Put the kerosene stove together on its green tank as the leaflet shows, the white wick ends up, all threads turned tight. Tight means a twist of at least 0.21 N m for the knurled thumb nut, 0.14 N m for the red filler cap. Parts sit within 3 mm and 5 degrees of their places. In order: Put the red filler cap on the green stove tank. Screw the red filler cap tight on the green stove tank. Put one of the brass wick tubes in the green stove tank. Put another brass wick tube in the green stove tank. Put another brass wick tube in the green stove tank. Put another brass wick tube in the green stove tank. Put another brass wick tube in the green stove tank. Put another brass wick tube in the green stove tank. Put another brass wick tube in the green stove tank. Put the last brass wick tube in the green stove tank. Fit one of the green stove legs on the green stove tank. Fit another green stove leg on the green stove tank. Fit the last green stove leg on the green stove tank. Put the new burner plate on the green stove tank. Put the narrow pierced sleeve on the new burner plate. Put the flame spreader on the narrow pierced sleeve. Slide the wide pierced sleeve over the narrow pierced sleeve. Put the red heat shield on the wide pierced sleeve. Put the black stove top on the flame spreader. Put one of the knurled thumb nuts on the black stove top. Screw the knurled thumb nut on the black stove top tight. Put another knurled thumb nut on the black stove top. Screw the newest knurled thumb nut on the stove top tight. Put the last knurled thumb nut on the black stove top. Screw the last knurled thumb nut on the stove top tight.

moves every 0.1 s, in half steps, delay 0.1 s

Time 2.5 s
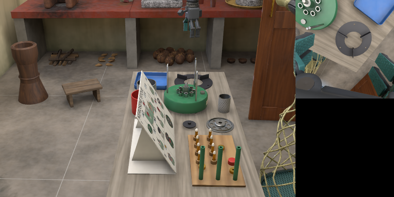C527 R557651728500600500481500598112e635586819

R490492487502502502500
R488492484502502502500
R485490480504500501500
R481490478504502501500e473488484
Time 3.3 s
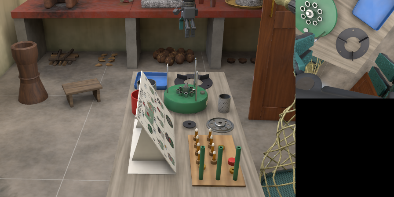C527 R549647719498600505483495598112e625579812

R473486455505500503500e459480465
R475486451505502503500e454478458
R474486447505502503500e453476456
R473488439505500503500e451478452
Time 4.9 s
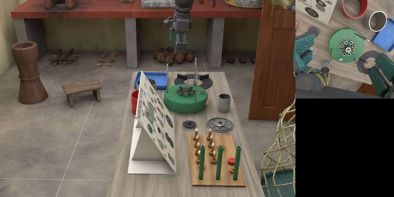C527 R533642652489598514486484598112e581565758

R515510389e461512413
R521512390496498501500e468510416
R527514389e472512415
R531512389496498501500e474516415
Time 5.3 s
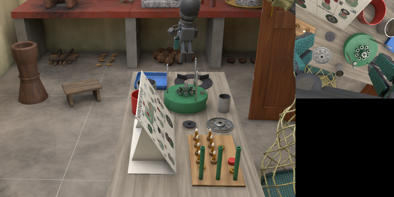C527 R537645628489599513485486598112e573567738

R533514392496498499500e476520417
R537514394494498499500e480520418
R542516399494498499500e485520419
R547514402494498499500e487524423
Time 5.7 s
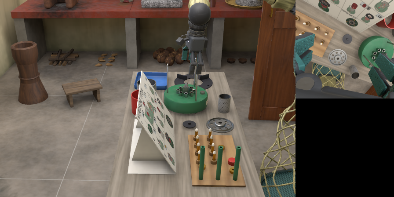C527 R545648604490599510483489598112e568571719

R547514404495498497500e489526425
R548514410495498497500e494522426
R550514414495500497500e496520430
R551512420495500497500e499520434
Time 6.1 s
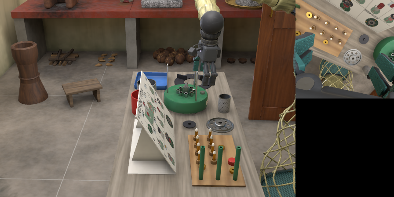C527 R556651584492599507482492598112e566575701

R552510424495498497500e500524439
R549510432495498497500e500524445
R548508437495500497500e503518449
R546508441495500497500e503520453
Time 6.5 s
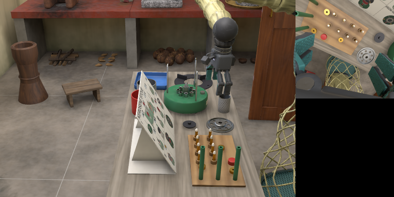C527 R567653568495600504481495598112e566580687

R543508447495500497500
R540506454495498497500
R537504460497498496500
R532504467497500496500e504516471
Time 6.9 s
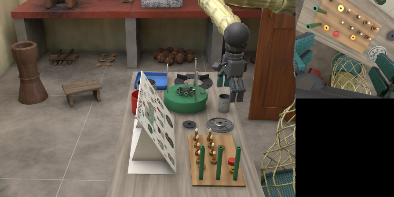C527 R576655557498600502481498598112e567583676

R526504470e503516477
R521504477498500498500
R516500484498500498500
R513500490
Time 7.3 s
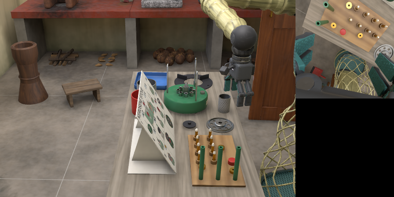C527 R582656551499600500481499598112e568586670

R505500495
R502500498
hold
hold
R502516502500498500500
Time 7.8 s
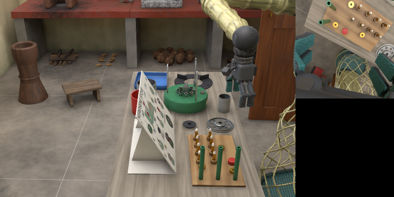C527 R583656550500600500481500598112e568586669

R502538502500496500500
R502568502500492500500
R505592503500490500460
R507606503500488500460
